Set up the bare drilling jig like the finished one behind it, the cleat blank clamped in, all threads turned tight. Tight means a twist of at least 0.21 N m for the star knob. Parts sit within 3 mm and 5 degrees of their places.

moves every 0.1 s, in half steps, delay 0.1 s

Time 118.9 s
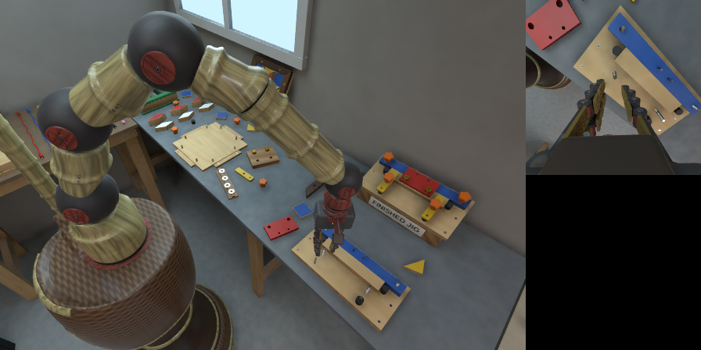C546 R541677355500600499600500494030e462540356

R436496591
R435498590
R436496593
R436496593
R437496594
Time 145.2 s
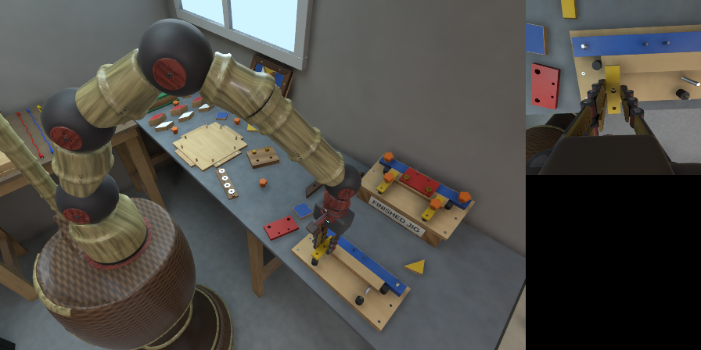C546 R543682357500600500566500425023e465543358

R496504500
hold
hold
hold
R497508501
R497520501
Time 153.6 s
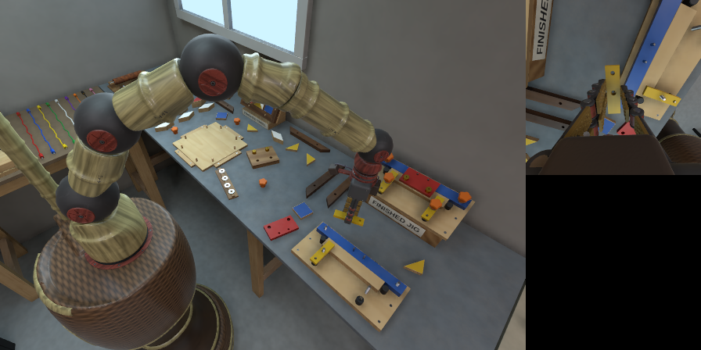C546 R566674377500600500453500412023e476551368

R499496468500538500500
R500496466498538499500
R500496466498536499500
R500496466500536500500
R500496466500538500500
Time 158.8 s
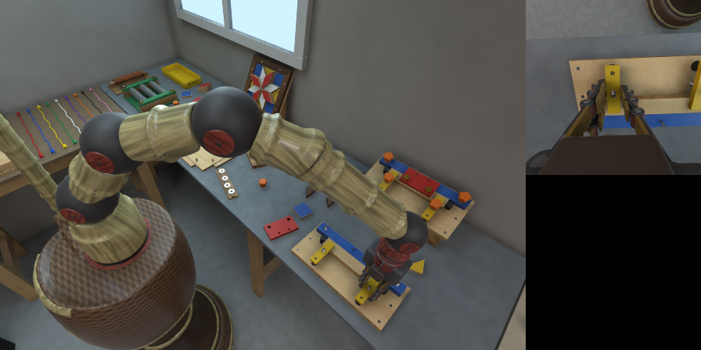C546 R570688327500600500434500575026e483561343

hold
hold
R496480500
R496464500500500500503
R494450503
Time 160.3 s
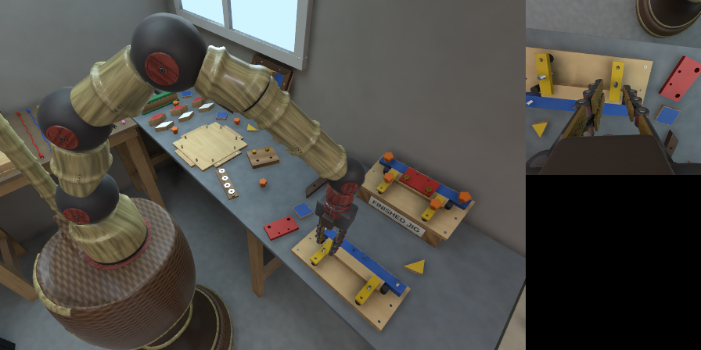C546 R542677358500600499422501563034e463541358

R422496583502476501500
R424496584502472501500
R424496584502470501500
R424496584501468503500
R424496584501466503500
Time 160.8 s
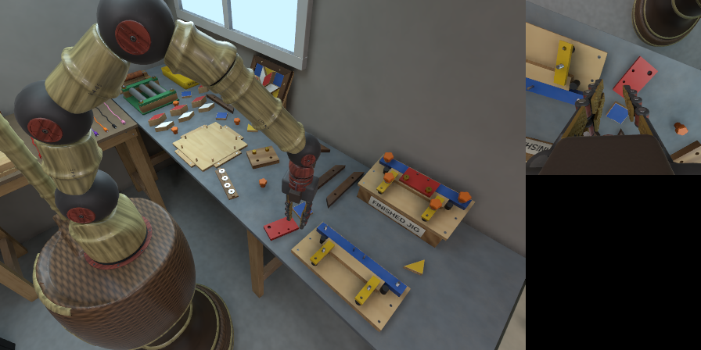C546 R522677381501600500409501542034e450534367

R424496584502462501500
R422496583502462501500
R422496583502462501500
R424498584502464501500
R424498584502466501500
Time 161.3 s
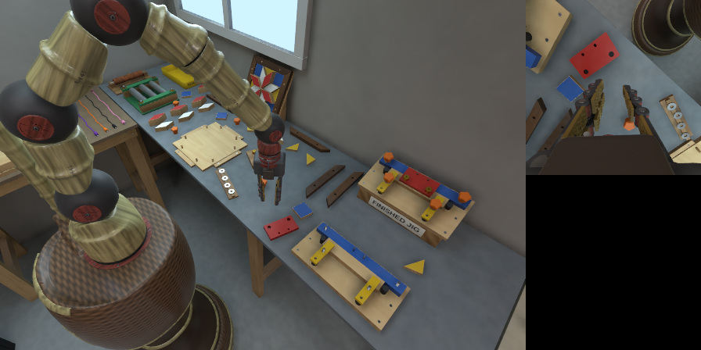C546 R503677403501600499400501509034e439529376

R426496585502468501500
R424496584501470503500
R424496584501472503500
R424498584502474501500
R424498584504476502500
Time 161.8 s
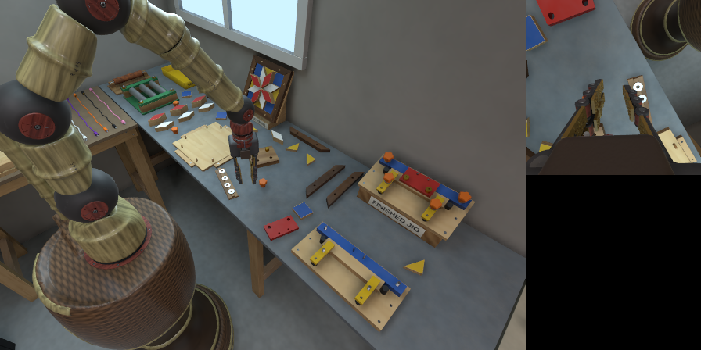C546 R483677425501600499402501482034e429528384

R424496584503480504500
R427498584501482503500
R429506580502486501500
R434516574504488502500
R450528557504490502500
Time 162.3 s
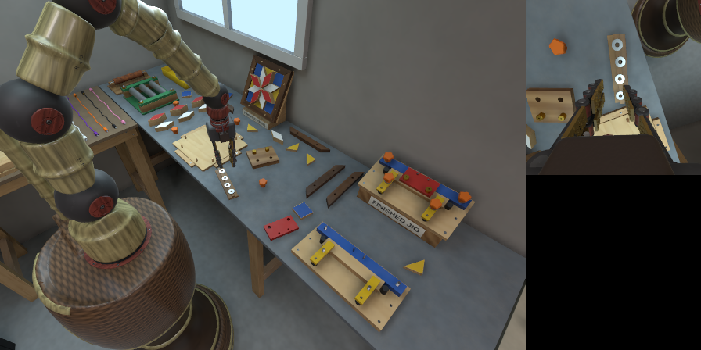C546 R463678447501600499406501465034e422528393

R466538539501492503500
R484536518501494503500
R495526506
R500510500
hold
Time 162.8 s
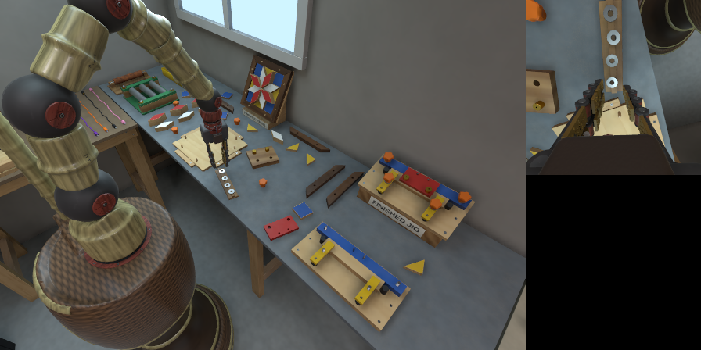C546 R457687455500600499408500460034e423533402

hold
hold
R501498498
hold
R502498496
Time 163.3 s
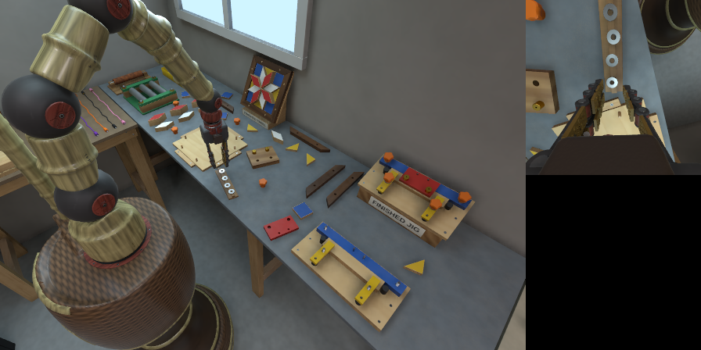C546 R457687455500600500408500460034e423533402

R503498495
R503498495
hold
hold
R502508496
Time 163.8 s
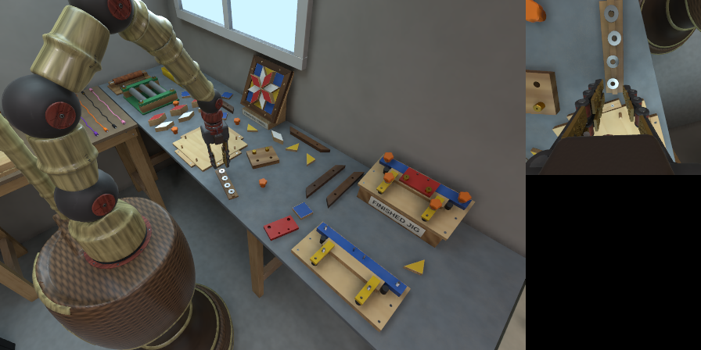C546 R457687455500600500408500460034e423534402

R503518495
R504528493
R503530495
R500524496
R500512496
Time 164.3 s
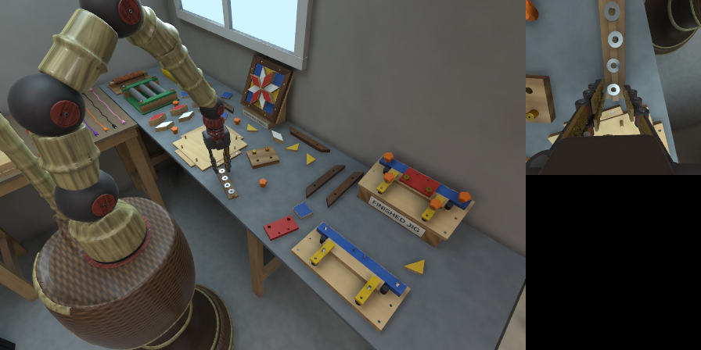C546 R458694454500600499408499460034e426537405

R499504497
hold
hold
R501496498501500498480
hold
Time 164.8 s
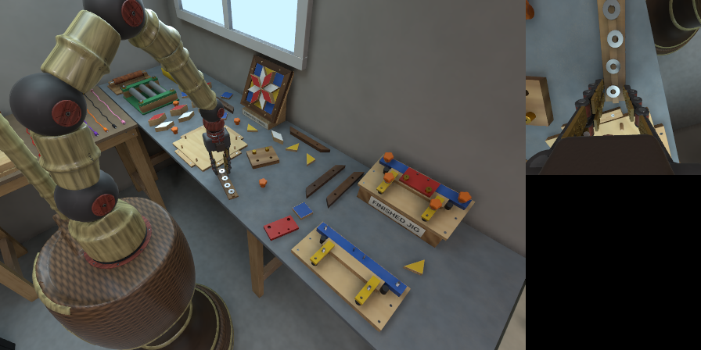C546 R458695454500600500408500460034e427538407

Re513498514
hold
hold
hold
R500498496
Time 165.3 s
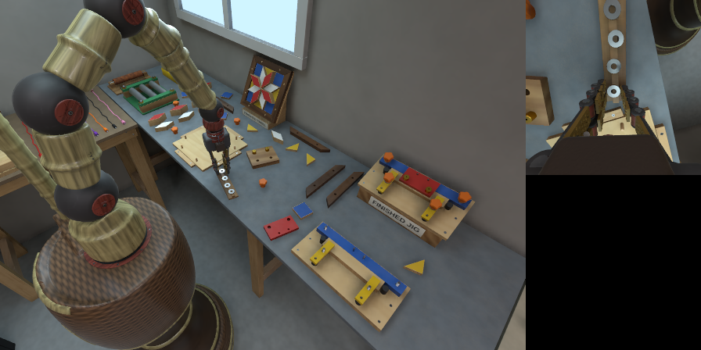C546 R458695454501600500408500460023e427537407

hold
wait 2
R501498498500500500490
hold
hold
R499498497
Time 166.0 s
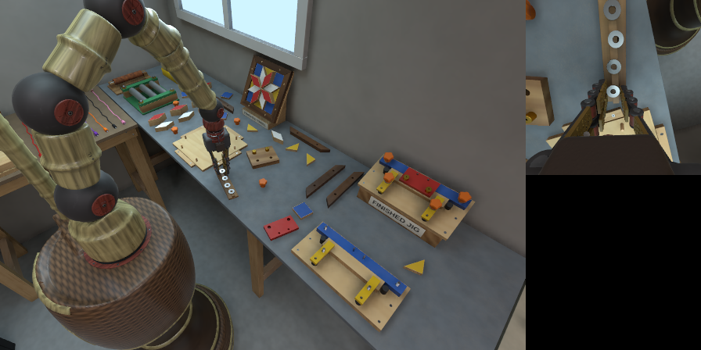C546 R458695454501600500408500460022e427537407

hold
hold
hold
R499482497
R500464496
R506440492
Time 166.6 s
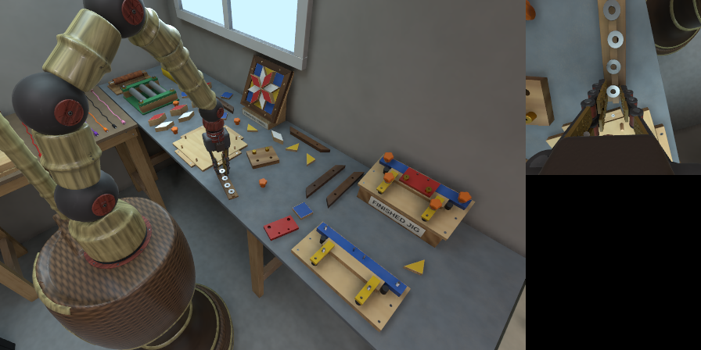C546 R458694454501600500408500460022e426537406

R515428485
R535434471
R556450453499500502500
R575470440
R582486430500498500500
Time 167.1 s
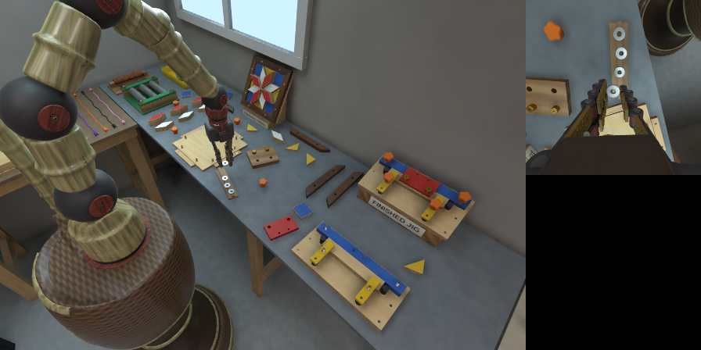C546 R465679448500600501408500460022e424529395

R586494427
R586496426
R588498427496498498500
R588498427
R588498427
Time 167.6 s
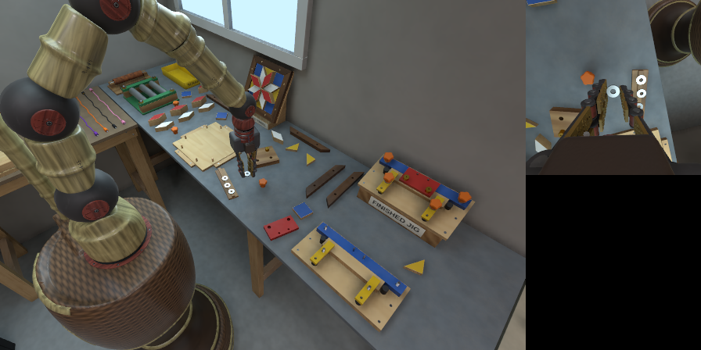C546 R487677430499600501409500459022e433529388

R589498425499498497500
R587498424
R586498426499498497500
R586498426499498497500
R586498427
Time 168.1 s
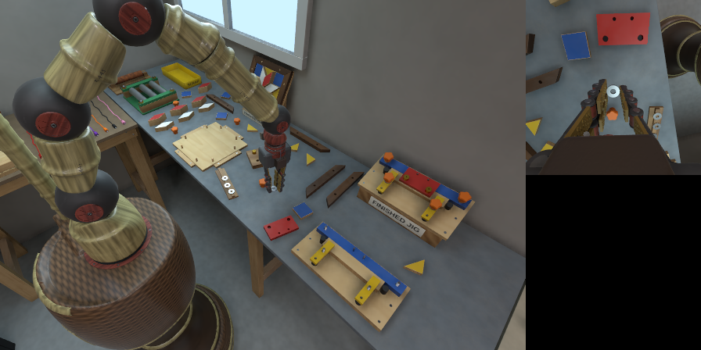C546 R511677411499600501409500458022e445532381

R587498428496498498500
R587500428
R586500427499498497500
R585498429499498497500
R576496436
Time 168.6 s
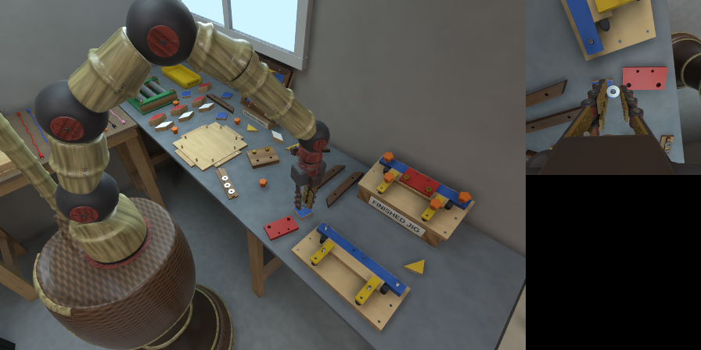C546 R534678392499600501410500456022e458538373

R563500445
R546510461
R526520475
R512526490
R502524496
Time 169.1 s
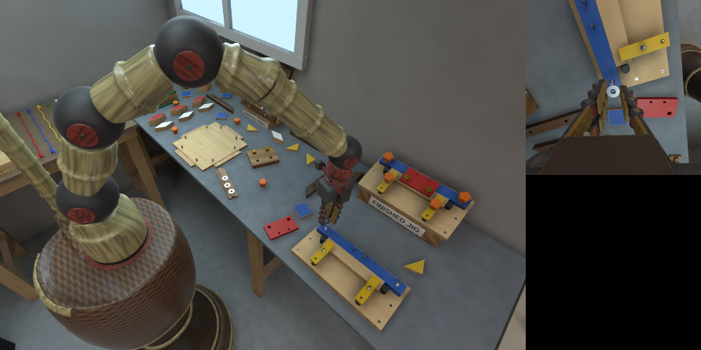C546 R549680379500600500410500456022e468545368

R497512501
hold
hold
hold
hold
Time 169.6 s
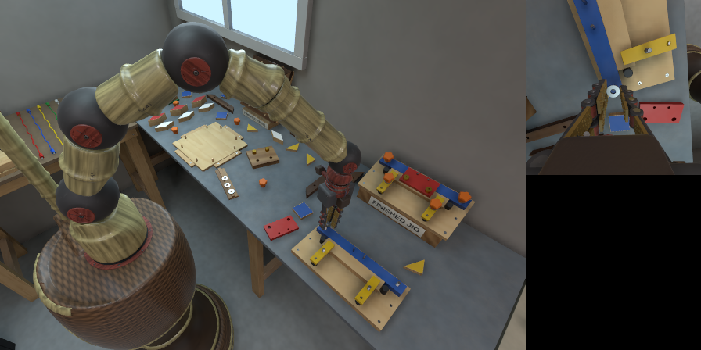C546 R550684378500600500410500456022e470547368

hold
R496496500
R495494502
hold
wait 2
R498502499
